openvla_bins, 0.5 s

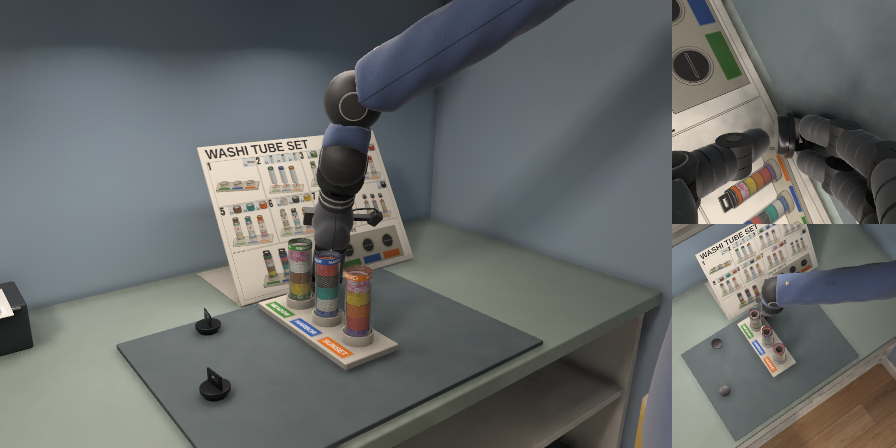R -24 84 1081, -13 69 71, 3 72 -69, 22, tips 0 -23 177, 15 21 178, -15 22 178. Base. Camera 442, 1 -96 -29

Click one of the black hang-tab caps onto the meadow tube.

128 128 128 128 128 128 22 128 132 128 128 124 128 128 125 128 128 128 128
